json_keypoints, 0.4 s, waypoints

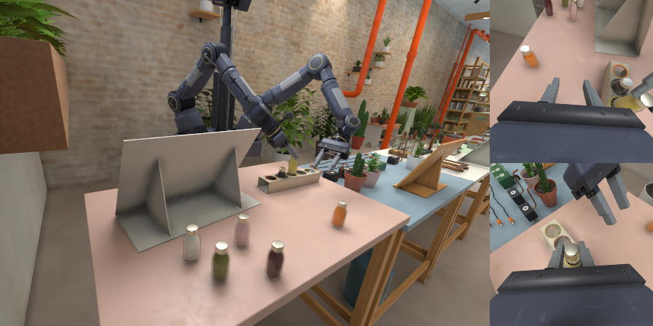R 381 346 138, 0 74 -68, 100 0 0, 27. L 489 429 129, 54 -54 -64, -71 -71 -1, 46. Base. Camera 1294 115 403, -94 3 -33, 0 100 9
{"right": {"points": [380.9, 257.8, 218.9, 357.5, 346.3, 137.8, 404.9, 346.1, 137.7]}, "left": {"points": [423.6, 493.8, 206.3, 465.4, 405.6, 129.1, 512.2, 452.3, 129.4]}, "base": [0.0, 0.0, 0.000]}

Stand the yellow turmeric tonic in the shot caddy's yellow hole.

{"right": {"points": [381.7, 257.9, 212.2, 363.9, 346.4, 131.2, 400.0, 346.3, 131.2]}, "left": {"points": [423.8, 493.8, 206.5, 465.6, 405.5, 129.3, 512.4, 452.2, 129.6]}, "base": [0.2, 0.5, -0.001]}
